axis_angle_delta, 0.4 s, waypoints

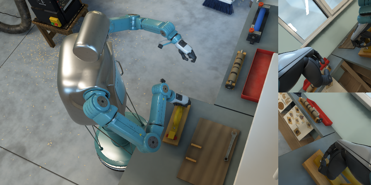R 458 -107 46, -2 3 -100, 97 -23 -3, 2, tips 18 34 106, 19 58 108, 6 45 64. L 543 97 171, 25 -28 -93, -62 69 -38, 12, tips 18 -28 106, 18 -66 108, 6 -44 75. Base. Camera 389 -871 1473, -10 53 -84, 98 -8 -16

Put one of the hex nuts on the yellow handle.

right position: 0.0 -0.3 0.2; rotation: 0.31 0.92 -0.26 5.5; gripper: 0.1; thumb: 0.0 0.3 -0.2; index: 0.0 -0.3 -0.2; middle: 0.0 -0.1 0.1
left position: 0.1 0.0 0.1; gripper: 1.1; thumb: 0.0 0.1 0.0; index: 0.0 0.0 0.0; middle: 0.0 0.1 0.0
base: 0.0 0.1 0.0
